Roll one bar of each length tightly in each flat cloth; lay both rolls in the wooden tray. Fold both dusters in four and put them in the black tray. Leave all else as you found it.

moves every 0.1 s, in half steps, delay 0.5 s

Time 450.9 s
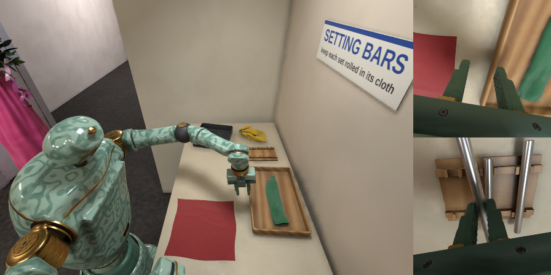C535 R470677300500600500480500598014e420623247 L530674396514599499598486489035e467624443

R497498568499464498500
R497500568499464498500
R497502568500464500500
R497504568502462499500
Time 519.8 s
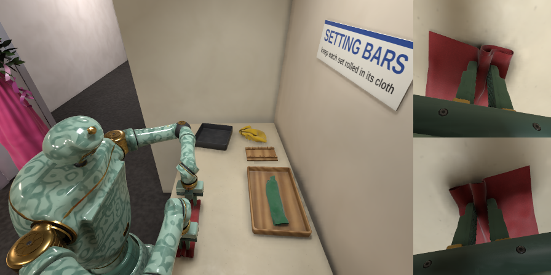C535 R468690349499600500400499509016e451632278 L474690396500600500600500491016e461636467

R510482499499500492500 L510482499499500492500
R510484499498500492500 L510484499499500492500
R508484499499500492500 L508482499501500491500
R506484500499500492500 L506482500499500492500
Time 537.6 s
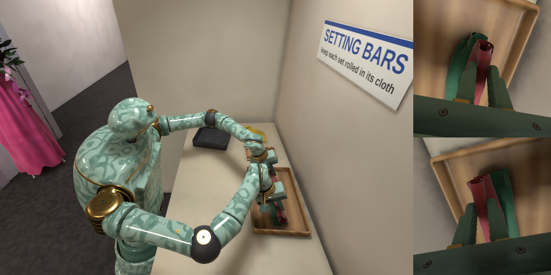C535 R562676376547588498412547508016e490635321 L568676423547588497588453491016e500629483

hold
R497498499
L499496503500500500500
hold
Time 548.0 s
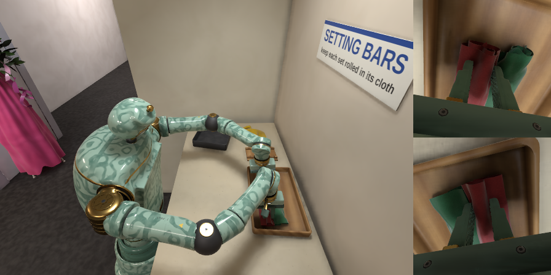C535 R553688377514599500401514509020e492636327 L559687423513599499599487490020e501632476

hold
hold
R498496501 L498498501
R498494501 L498494501
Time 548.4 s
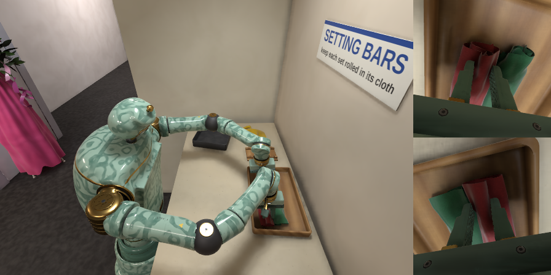C535 R553688377514599500401514509024e492636327 L559687423514599499599486490023e501632476

R497492499 L498492501
R497490499 L498488501
R497486499 L496486501
R496482501 L496484501
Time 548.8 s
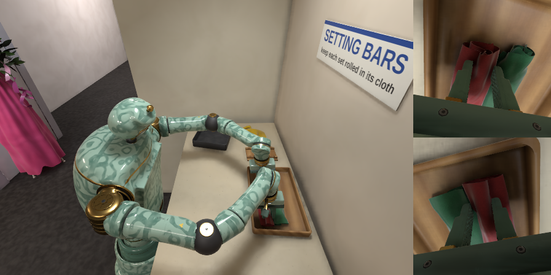C535 R553688377514599500401514509027e492636327 L559687423514599499599486490027e501632476

R496480501 L496480501
R496476501 L496474499
R494470500 L496470499
R494462500 L494464500
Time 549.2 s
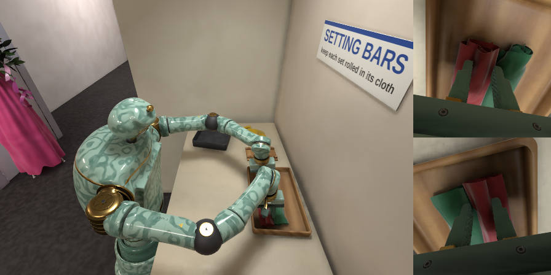C535 R553686377514599500401514510027e492636327 L558686423514599499599486490027e501631476

R492462501 L494462500
R494462500 L494462500
R494468500 L494468500
hold
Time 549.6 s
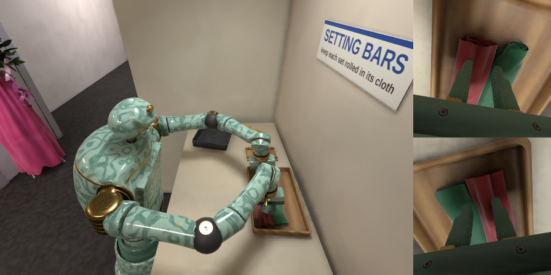C535 R552682377514599500401514510027e492633327 L558681423514599499599486490027e501629477

R498494501
hold
hold
R491480465501500496506 L498498501
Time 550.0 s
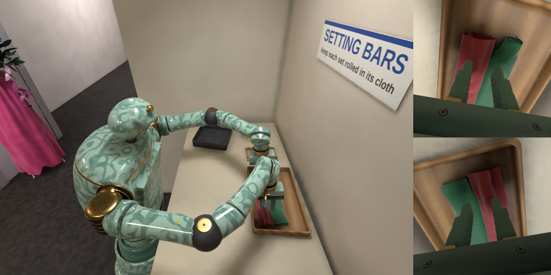C535 R551674377514599499401514510027e492629326 L557674423514599499599486490027e500624477

R486462431499502490511
R482452411500502487500
R480456412499502490500
R482466411499502492500
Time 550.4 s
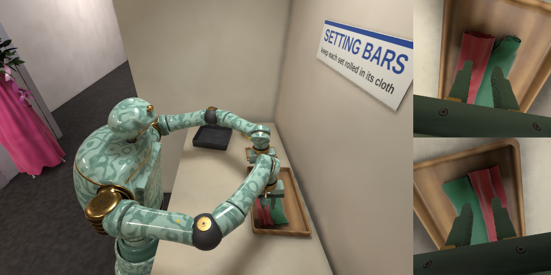C535 R551673377514599499401514509027e492628326 L557673423514599499599486490027e500623477

R482478407500502494503
R481488403
R481496403499500496500
R481500403499502496500
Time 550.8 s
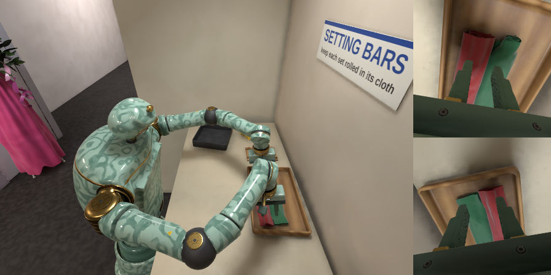C535 R548666363521598499403521510038e488625314 L556673423514599499599486490027e500623477

R482502405499502496500
R481500403501502496500
R481502403501502496503
R483502402
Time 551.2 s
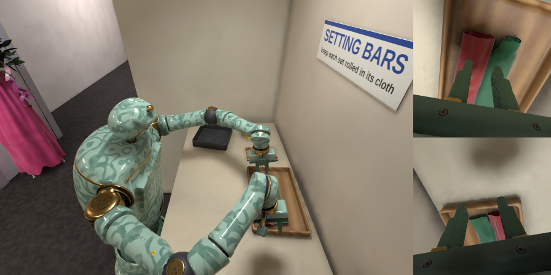C535 R544662341525597499404525511041e476625296 L557673423514599499599486490027e500623477

R483500402499502496500
R482500405499502496500
R482500413499502496500
R488500445
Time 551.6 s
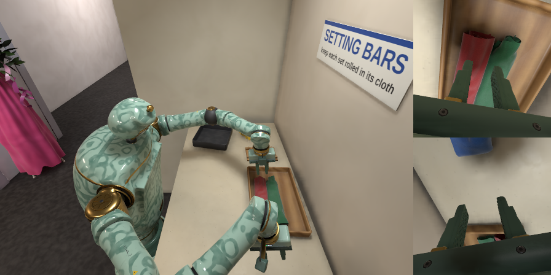C535 R541662323528596499405528513041e468628287 L557673423514599499599486490027e500623477

R495500478
hold
hold
R498498501500500500505
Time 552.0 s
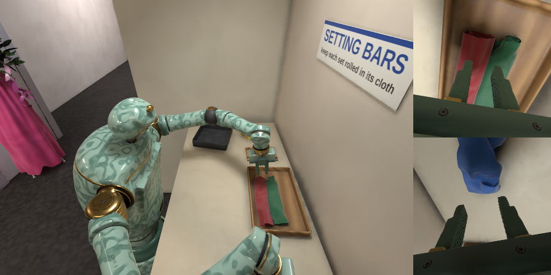C535 R538663303531595498406530514044e457630279 L557673423514599499599486490027e500623477

R497502499
R499506496
R496510495
R496510495
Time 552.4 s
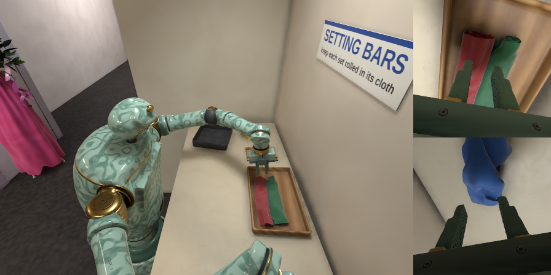C535 R538663298531595498406531514044e454630277 L557673423514599499599486490027e500623477

R496510495
R496508495
R496508495
R496508495
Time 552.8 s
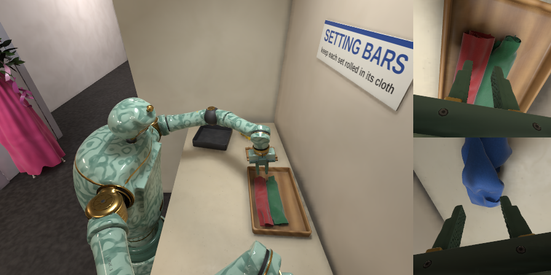C535 R537664297531595498406531514049e453631277 L557673423514599499599486490027e500623477

R497510497
R497510497
R496510495
R496508495
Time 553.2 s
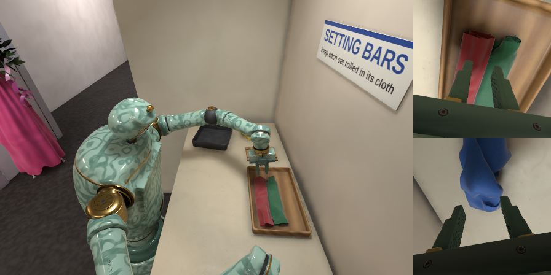C535 R537666296531595498406531514049e452632276 L557673423514599499599486490027e500623477

R496508495
R496508495
R496508495
R496510495
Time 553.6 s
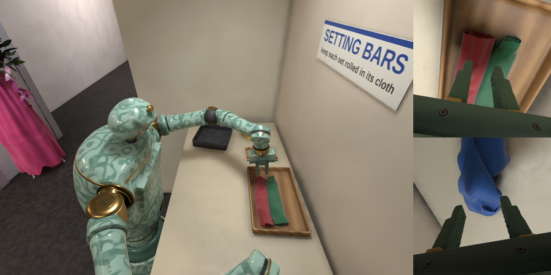C535 R537668295531595498406531514049e451632276 L557673423514599499599486490027e500623477

R496510495
R499510496
R499508498
R499510498
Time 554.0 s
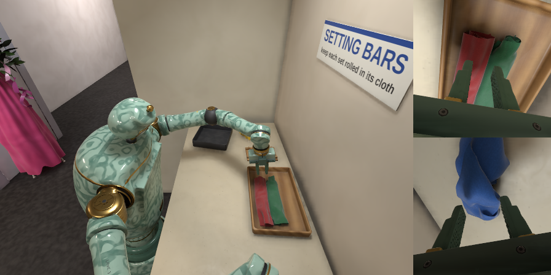C535 R536670294531595498406531514049e450633276 L557673423514599499599486490027e500623477

R499510498
R499510498
R501510497
R501510497
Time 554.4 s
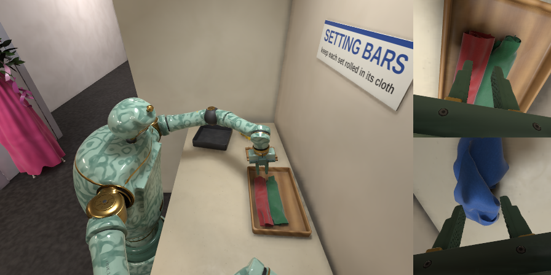C535 R536673293531595498406531514049e450634275 L557673423514599499599486490027e500623477

R500510500
R501510502
R502510499
R502510499
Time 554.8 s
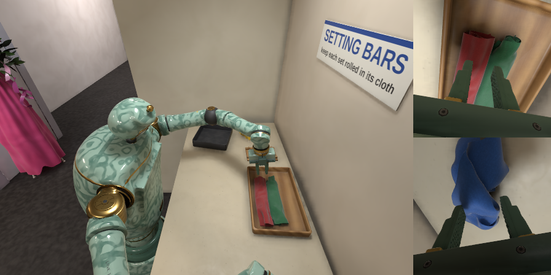C535 R536675292531595498406531514049e449635275 L557673423514599499599486490027e500623477

R502510499
R502510499
R502510499
R502510499
